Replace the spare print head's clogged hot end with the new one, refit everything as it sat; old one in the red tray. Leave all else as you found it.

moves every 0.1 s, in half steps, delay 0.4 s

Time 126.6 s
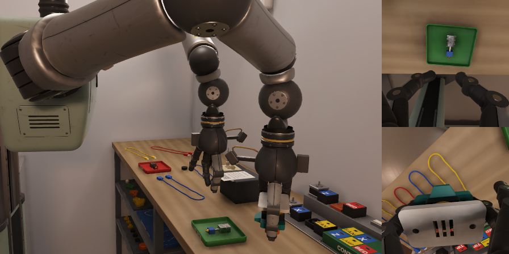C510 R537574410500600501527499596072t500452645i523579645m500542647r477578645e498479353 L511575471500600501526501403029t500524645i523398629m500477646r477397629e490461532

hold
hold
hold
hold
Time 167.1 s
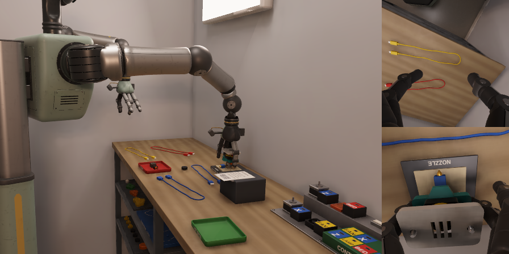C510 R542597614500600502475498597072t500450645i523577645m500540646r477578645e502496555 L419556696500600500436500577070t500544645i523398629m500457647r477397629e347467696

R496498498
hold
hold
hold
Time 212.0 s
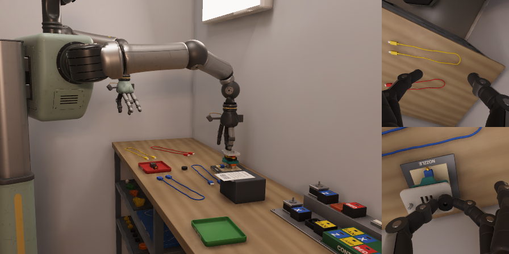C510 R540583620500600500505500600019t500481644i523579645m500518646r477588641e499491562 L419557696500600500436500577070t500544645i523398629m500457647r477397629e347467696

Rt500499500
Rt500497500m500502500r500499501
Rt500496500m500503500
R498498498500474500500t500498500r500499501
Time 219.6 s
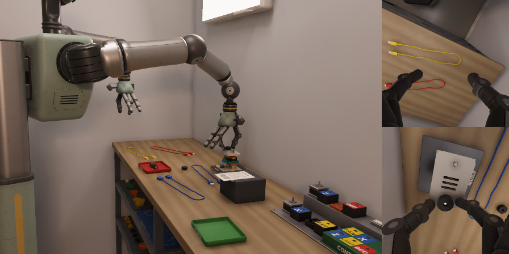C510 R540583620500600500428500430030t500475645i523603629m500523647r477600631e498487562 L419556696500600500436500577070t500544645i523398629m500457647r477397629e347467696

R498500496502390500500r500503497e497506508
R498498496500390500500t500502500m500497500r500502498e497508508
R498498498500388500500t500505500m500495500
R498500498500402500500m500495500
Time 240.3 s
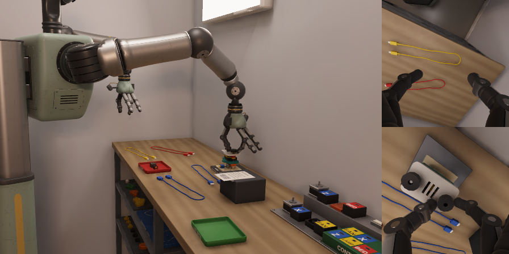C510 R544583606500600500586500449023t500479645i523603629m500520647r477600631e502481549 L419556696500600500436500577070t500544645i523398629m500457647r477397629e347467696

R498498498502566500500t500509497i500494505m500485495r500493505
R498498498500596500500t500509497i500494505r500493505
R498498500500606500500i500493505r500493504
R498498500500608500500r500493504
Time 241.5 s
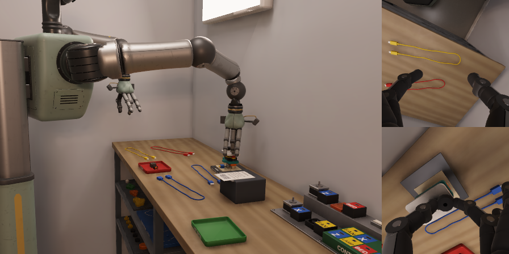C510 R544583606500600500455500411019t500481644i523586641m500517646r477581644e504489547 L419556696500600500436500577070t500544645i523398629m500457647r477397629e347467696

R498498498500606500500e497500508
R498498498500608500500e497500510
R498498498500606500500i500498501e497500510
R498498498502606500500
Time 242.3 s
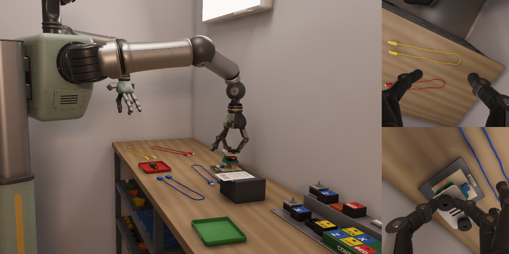C510 R544583606501600500412501548019t500481644i523581644m500517646r477578645e505489546 L419556696500600500436500577070t500544645i523398629m500457647r477397629e347467696

R496498498500606500500e497500510
R496498498500608500500t500505499m500493498e497500510
R498498498500606500500t500501500m500500501
R498498498500584500500t500499500m500501500e500508504
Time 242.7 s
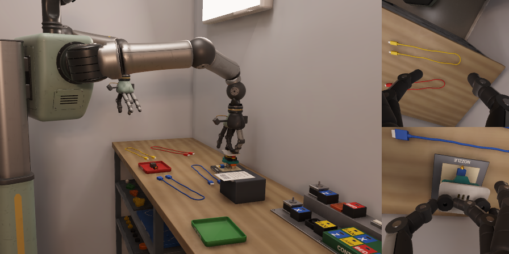C510 R544583606500600500473500596019t500481644i523579645m500517646r477578645e504489547 L419556696500600500436500577070t500544645i523398629m500457647r477397629e347467696

R496500498502542500500
Rt500499499m500501499
Rt500499500
Rt500497500m500503500
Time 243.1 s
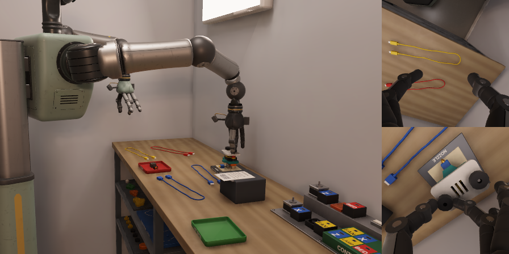C510 R544583606500600500549500587021t500480645i523579645m500518647r477578645e505490547 L419556696500600500436500577070t500544645i523398629m500457647r477397629e347467696

R498498498500486500500t500496500
R498498498500446500500t500497500m500502500
R498498498500410500500t500499500i500511494m500502500r500511494e493480516
R498498498500396500500i500514492r500514492
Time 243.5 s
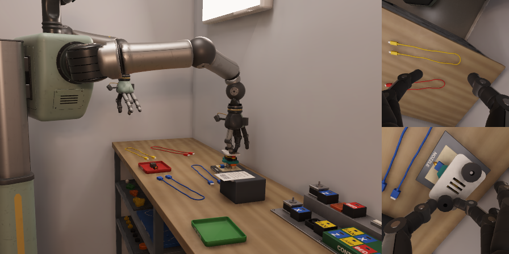C510 R544583606500600500558499582024t500478645i523579645m500520646r477578645e505490546 L419556696500600500436500577070t500544645i523398629m500457647r477397629e347467696

R498496498500394498500i500514492r500514492
R498498498500392498500i500511492r500512492
R498498498500394500500i500508494r500510493e495496512
R498500496500394500500t500499500i500504496r500508494e497504512
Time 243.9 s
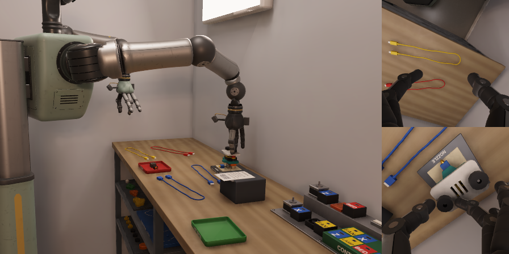C510 R544583606500600500515500599029t500475645i523585642m500522646r477583643e504486547 L419556696500600500436500577070t500544645i523398629m500457647r477397629e347467696

R498498498500394500500r500506495e499508508
R498498498500394498500i500504497
R498500498500392498500e500506506
R498498498500392500500r500501499
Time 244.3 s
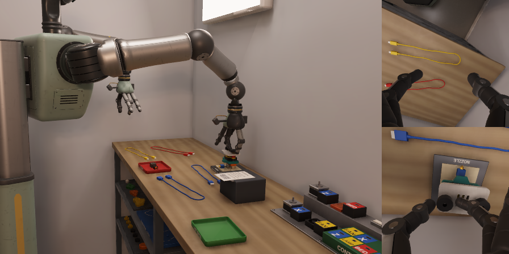C510 R544583606500600500439500579030t500475645i523597634m500523646r477598633e503484548 L419556696500600500436500577070t500544645i523398629m500457647r477397629e347467696

R498498496500394500500i500504496e497502510
R498498498500392498500i500504496e500506506
R498498498500392498500
R498498498500392500500i500502498e497502510
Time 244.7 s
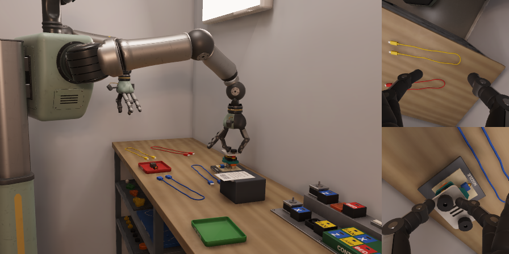C510 R544583606500600500401500512031t500475645i523598633m500523646r477602629e503484548 L419556696500600500436500577070t500544645i523398629m500457647r477397629e347467696

R498498498500394500500e499510508
R498498498500392500500e500508506
R498498498500394498500i500502498e500506506
R498500498500394498500e500508506
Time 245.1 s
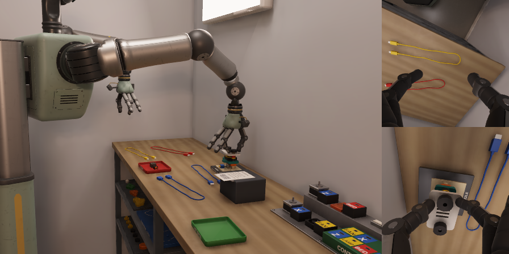C510 R544583606500600500422500437031t500475645i523598633m500523646r477602629e503483548 L419556696500600500436500577070t500544645i523398629m500457647r477397629e347467696

R498500498500394500500
R498498498500394500500e497500508
R498496498500392500500t500502500i500507494m500498500
R498498498500394500500t500504500m500496500
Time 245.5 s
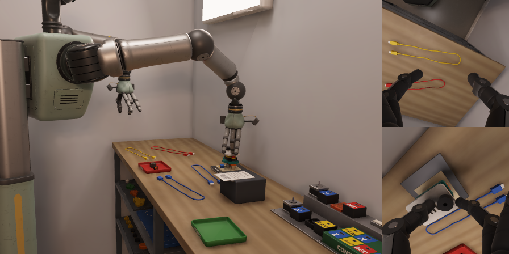C510 R544583606501600500491500400031t500475645i523596635m500523646r477602629e503484548 L419556696500600500436500577070t500544645i523398629m500457647r477397629e347467696

R498498498500404500500t500504500m500496500
R496498498500448500500t500504500m500496500
R498498498t500501500m500499500
Rt500503499i500501499m500494498r500498502
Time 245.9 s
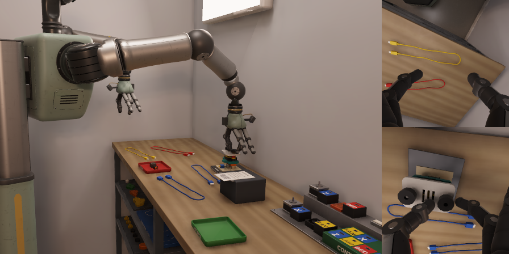C510 R544583606500600500566500425029t500475645i523597634m500522646r477602629e502482549 L419556696500600500436500577070t500544645i523398629m500457647r477397629e347467696

Rt500507498i500498501m500488496r500496503
R498498498500514500500t500510497i500495504m500484494r500494505
R498498498500552500500i500494505m500486495r500494505
R496498498502590500500t500510497i500495503m500485495r500494505
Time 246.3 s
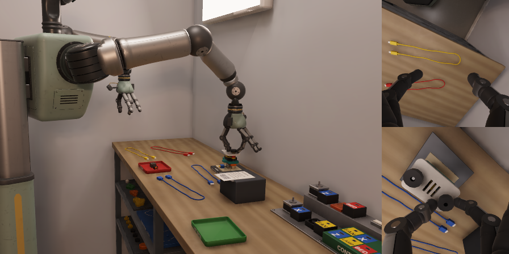C510 R544583606500600500587500450023t500479645i523600631m500520647r477602629e502480550 L419556696500600500436500577070t500544645i523398629m500457647r477397629e347467696

R498498498502606500500t500509497i500497502r500493505
R498498498500608500500i500498502r500493504
R498498498500608500500i500494503r500493504
R498498498500606500500i500496502r500493504
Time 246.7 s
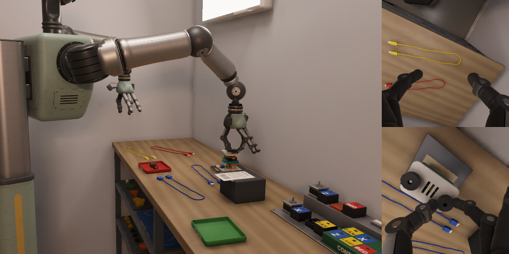C510 R544583606500600500571500430019t500481644i523593637m500518646r477596634e503483548 L419556696500600500436500577070t500544645i523398629m500457647r477397629e347467696

R498498498500606502500i500499500r500494504
R498498498500604502500r500494503e499514508
R498498498500606500500r500494503e497502512
R498498500500608500500m500485494r500494503
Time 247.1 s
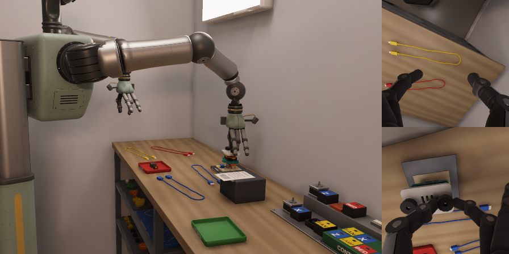C510 R544583606500600500498500400019t500481644i523587642m500517646r477588639e504488547 L419556696500600500436500577070t500544645i523398629m500457647r477397629e347467696

R498498498500606500500e497502510
R498498498500608500500
R498498498500608500500e497498510
R498498498502610500500
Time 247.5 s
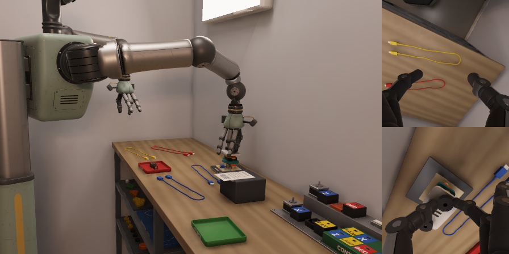C510 R544583606500600500428500431019t500481644i523583644m500517646r477581643e505490547 L419556696500600500436500577070t500544645i523398629m500457647r477397629e347467696

R498498498500606500500e497502510
R498498498500608502500e497502510
R498498498500608500500e497500510
R498498498500608500500e497500510
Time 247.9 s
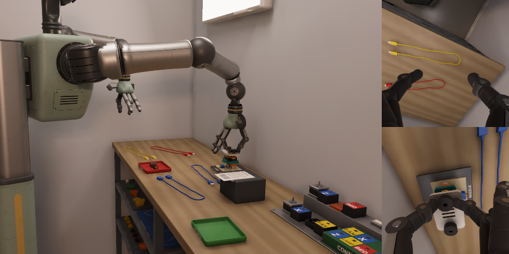C510 R544583606500600500400500504019t500481644i523583644m500517646r477578645e505489546 L419556696500600500436500577070t500544645i523398629m500457647r477397629e347467696

R498498498500606500500e497502510
R498498498500606500500e500508506
R498498498502608500500e500506506
R498498498502608502500t500506498i500504498m500490497e500506504
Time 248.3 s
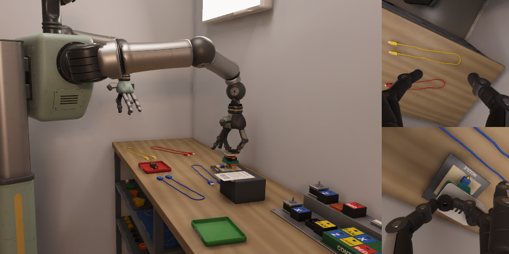C510 R544583606500600500433500575019t500481644i523583644m500517646r477577645e504489547 L419556696500600500436500577070t500544645i523398629m500457647r477397629e347467696

R498498498500608502500t500501499i500501499m500498499e497502510
R498498498500594500500t500499500i500499500m500501500
R496498498500552500500i500499501
Rt500499500m500501500
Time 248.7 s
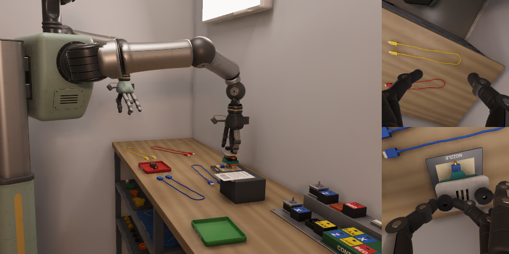C510 R544583606500600500507500600019t500481644i523583644m500517646r477577645e505490546 L419556696500600500436500577070t500544645i523398629m500457647r477397629e347467696

R498498498500502500500
Rt500496500i500504498m500504500r500506497
R498498498500496500500
R498500498500460500500i500504497m500503500r500506497e495488510
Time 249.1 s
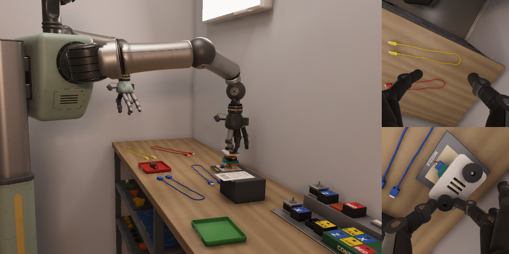C510 R544583606500600500557500582022t500479645i523584643m500519646r477577645e505490546 L419556696500600500436500577070t500544645i523398629m500457647r477397629e347467696

R498500498500418498500t500499500i500507495r500511493
R498498498500396498500i500512491r500515491
R496498498500394500500i500511492r500515490
R498498498500394500500r500510493
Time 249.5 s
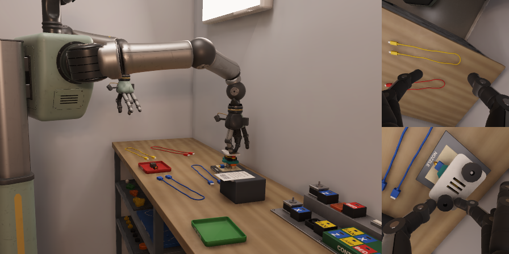C510 R544583606500600500554500584029t500476645i523586642m500522646r477582643e504489547 L419556696500600500436500577070t500544645i523398629m500457647r477397629e347467696

R498498496500394500500i500511491r500505496
R498496498500392500500e495494510
R498498498500394498500i500507494r500503497e500506506
R498500498500392498500i500503497e500506506
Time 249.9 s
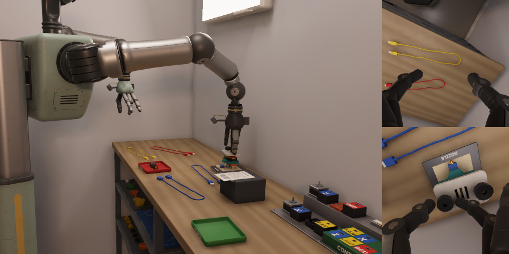C510 R544583606500600500481500598030t500475645i523593637m500523646r477598633e504485548 L419556696500600500436500577070t500544645i523398629m500457647r477397629e347467696

R498500498500392500500e497502508
R498498498500394500500r500504497e497502510
R498498498500394500500e500508506
R498498498500392498500r500502498
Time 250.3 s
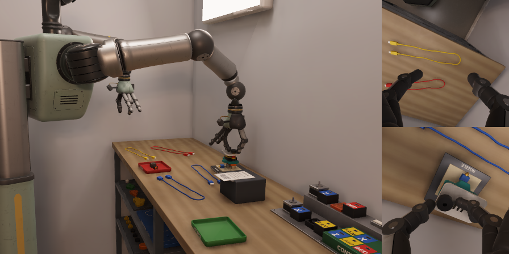C510 R544583606500600500416500555030t500475645i523602630m500523646r477600631e503484548 L419556696500600500436500577070t500544645i523398629m500457647r477397629e347467696

R498498498500392498500e499506508
R498498498500394500500
R498500496500394500500e499508508
R498498498500392498500
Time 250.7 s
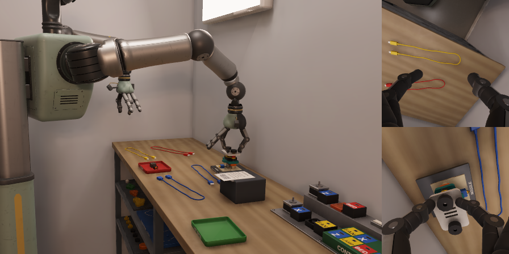C510 R544583606500600500402500478030t500475645i523602629m500523646r477603629e503484548 L419556696500600500436500577070t500544645i523398629m500457647r477397629e347467696

R498498498500392500500e498504506
R498496498500394500500e500510506
R498498498500394500500
R498498498500392498500e499506508
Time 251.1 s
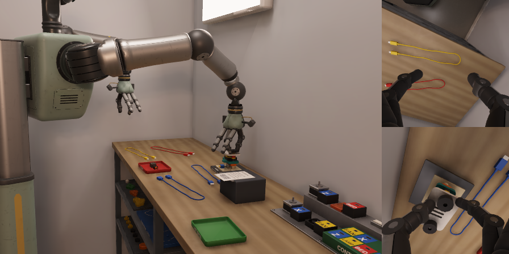C510 R544583606500600500448500415030t500475645i523603629m500523646r477603629e503484548 L419556696500600500436500577070t500544645i523398629m500457647r477397629e347467696

R498498498500392498500t500501500m500499500
R498500498500396500500t500504500m500495500
R498498498500398500500
R498498498500432500500t500504500m500495500
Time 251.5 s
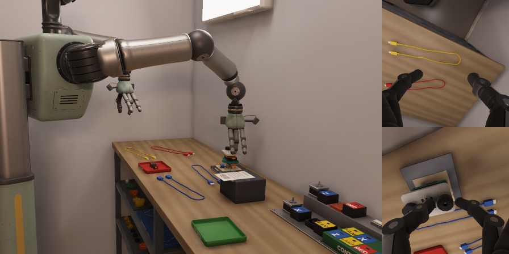C510 R544583606500600500525500403030t500475645i523603629m500523646r477603629e503484548 L419556696500600500436500577070t500544645i523398629m500457647r477397629e347467696

Rt500501500m500498499
R498498498t500503499i500498502m500493498r500498502
R498498498502500500500t500507497i500494505m500487495r500494505
Rt500509497m500485494
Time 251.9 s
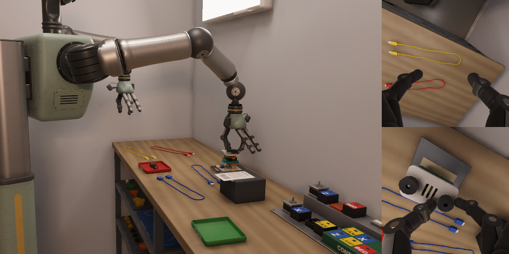C510 R544583606500600500584500446023t500478645i523603629m500520647r477603629e502481549 L419556696500600500436500577070t500544645i523398629m500457647r477397629e347467696

Rt500509497i500494505r500494505
R498496500500506500500t500509497i500494505m500486495r500494505
R498496500500540500500i500493505r500494505
R498498500500580500500i500493505r500493505
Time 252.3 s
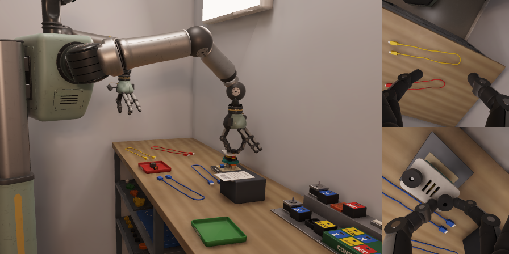C510 R544584606500600500587500450020t500480644i523599632m500517646r477599632e502481549 L419556696500600500436500577070t500544645i523398629m500457647r477397629e347467696

R498498498500604500500i500493504
R498496498500608500500i500493504
R498498498500610500500i500494503r500498501
R498498500500608500500i500494503m500485495r500498501
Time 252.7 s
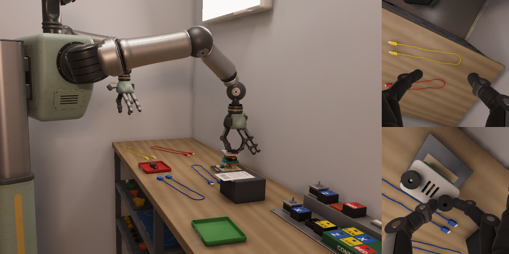C510 R544583606500600500575500434019t500480644i523592638m500517646r477593638e503483548 L419556696500600500436500577070t500544645i523398629m500457647r477397629e347467696

R498496500500608500500i500495503r500497501
R498496498500608500500i500495502r500497502e499512508
R498498498500604502500r500496502
R498498498502606500500e497500510
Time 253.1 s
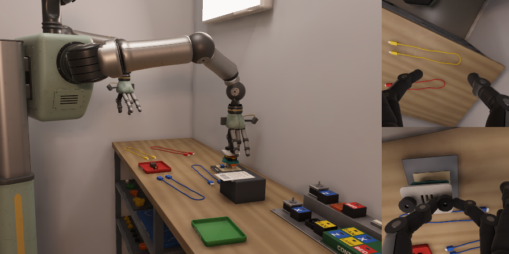C510 R544584606500600500506500400019t500480644i523584642m500517646r477588641e504488547 L419556696500600500436500577070t500544645i523398629m500457647r477397629e347467696

R498498498502608500500
R498496498500608500500i500499500m500485494r500497501e497498510
R498498498500610502500e497500512
R498498498500606500500r500497501e497500512
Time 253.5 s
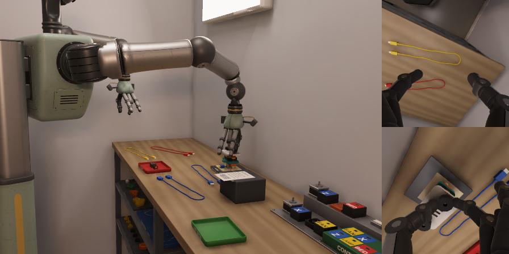C510 R544584606500600500432500427019t500481644i523578645m500517646r477584643e504489547 L419556696500600500436500577070t500544645i523398629m500457647r477397629e347467696

R498498498500608500500e497500510
R498498498500606500500
R498498498500608500500e500508504
R498498498500608500500e497504510
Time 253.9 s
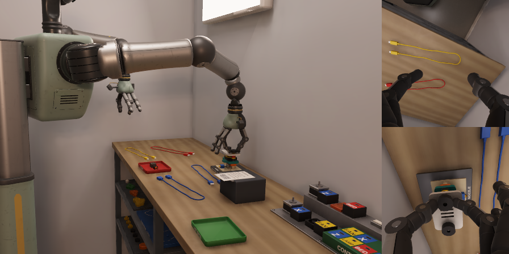C510 R544584606500600500400500499019t500480644i523577645m500517646r477580644e504489547 L419556696500600500436500577070t500544645i523398629m500457647r477397629e347467696

R498496498500608500500e497500508
R498496498500606502500e497500508
R498498498502608502500
R498498498500610500500t500507498m500488496r500499500e500504504
